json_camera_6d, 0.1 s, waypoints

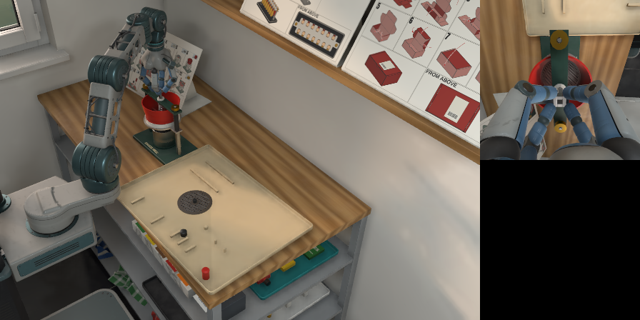R -286 -257 1918, -1 77 64, -99 -7 7, 23, tips 0 -19 157, 19 0 156, 0 23 156, -23 0 157. Base. Camera 1263, 1 -78 -63
{"arm": {"position": [-0.286, -0.257, 1.918], "rotation": [-0.101, 0.634, -0.767, -0.995, -0.071, 0.073], "gripper": 0.023, "thumb": [0.000, -0.019, 0.157], "index": [0.019, 0.000, 0.156], "middle": [0.000, 0.023, 0.156], "ring": [-0.023, 0.000, 0.157]}, "base": [0.000, 0.000, 0.000]}

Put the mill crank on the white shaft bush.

{"arm": {"position": [-0.286, -0.249, 1.924], "rotation": [-0.093, 0.628, -0.772, -0.996, -0.066, 0.066], "gripper": 0.008, "thumb": [-0.001, -0.004, 0.150], "index": [0.000, 0.002, 0.146], "middle": [-0.004, -0.004, 0.141], "ring": [0.006, 0.002, 0.140]}, "base": [0.000, 0.000, -0.001]}
